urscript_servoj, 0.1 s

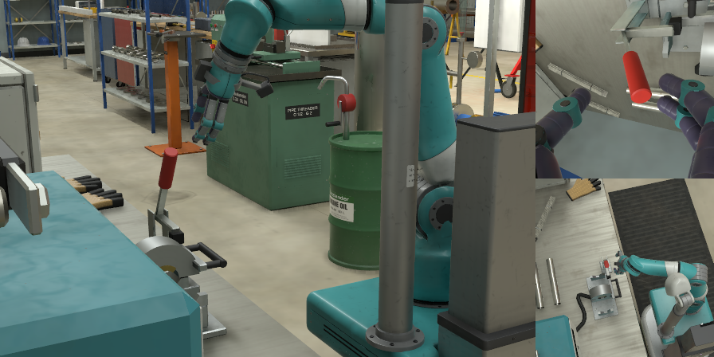R joints -71 2 86 -45 82 -119, 263 345 1178, 44 24 -86, -89 22 -40, 50, tips 0 -33 122, 10 31 123, -10 31 123. Torso joints 525. Camera -982 846 1433, 86 -44 -25, -45 -89 -1
servoj([-1.2305, 0.0433, 1.5059, -0.7780, 1.4258, -2.0814])
rq_move(135)
set_thumb([0.000, -0.033, 0.122])
set_index([0.010, 0.031, 0.123])
set_middle([-0.010, 0.031, 0.123])
set_torso([0.525])

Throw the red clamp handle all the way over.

servoj([-1.2318, 0.0775, 1.5541, -0.7327, 1.2506, -2.1310])
set_index([0.010, 0.032, 0.123])
set_middle([-0.010, 0.032, 0.123])
